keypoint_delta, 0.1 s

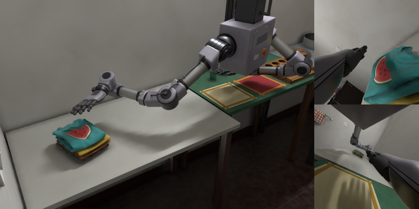R 412 841 1621, -47 80 -38, -76 -58 -29, 29, tips 55 104 74, 30 143 97, 5 154 102, -20 144 98, -44 122 85. L -329 762 1133, -5 82 -57, 48 52 71, 30, tips 56 -104 74, 30 -143 97, 5 -154 102, -20 -145 98, -44 -122 85. Base. Camera 1703, -1 52 85, 100 2 0

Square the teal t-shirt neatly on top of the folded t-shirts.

R500500500496497499503502501i500500500m500500500r500499500l500500500 L511495500508498493506490488t500500500i500500500m500501500r500500500l500500500 B500500500
